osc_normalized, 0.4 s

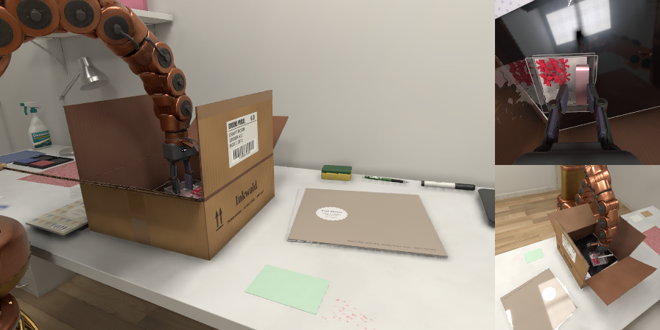R 538 -153 56, 0 0 -100, -97 23 0, 32. Camera -127 -743 374, 83 47 -29, 48 -88 -5

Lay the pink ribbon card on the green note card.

[-0.022, 0.008, 0.033, -0.113, -0.443, 0.011, 0.33]
